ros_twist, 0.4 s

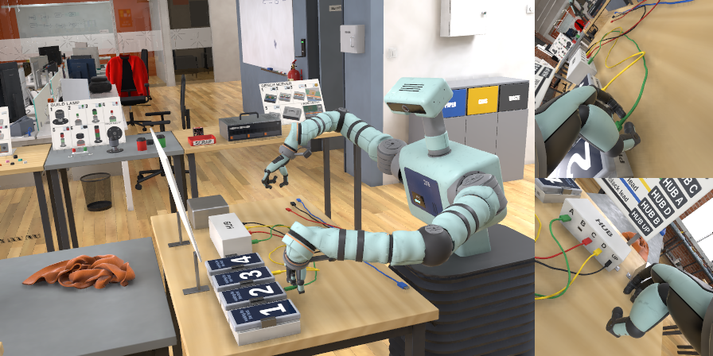R 499 -328 131, 0 0 -100, 100 0 0, 15, tips 14 20 91, 14 59 92, 5 37 62. L 617 207 29, 0 0 -100, 0 100 0, 4, tips 18 -28 90, 15 -53 92, 5 -37 53. Base. Camera 1011 1408 696, -26 -93 -28, -96 28 -5

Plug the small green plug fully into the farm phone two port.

right_twist: {linear: {x: 0.000, y: 0.000, z: 0.000}, angular: {x: 0.00, y: 0.00, z: 0.00}}
right_gripper: {position: 0.015}
right_thumb: {thumb_x: 0.000, thumb_y: 0.000, thumb_z: 0.000}
right_index: {index_x: 0.000, index_y: 0.000, index_z: 0.000}
right_middle: {middle_x: 0.000, middle_y: 0.000, middle_z: 0.000}
left_twist: {linear: {x: 0.000, y: 0.000, z: 0.000}, angular: {x: 0.00, y: 0.00, z: 0.00}}
left_gripper: {position: 0.000}
left_thumb: {thumb_x: -0.008, thumb_y: -0.008, thumb_z: 0.003}
left_index: {index_x: 0.000, index_y: 0.013, index_z: 0.000}
left_middle: {middle_x: 0.000, middle_y: -0.001, middle_z: 0.020}
cmd_vel: {linear: {x: 0.000, y: 0.000}, angular: {z: 0.000}}
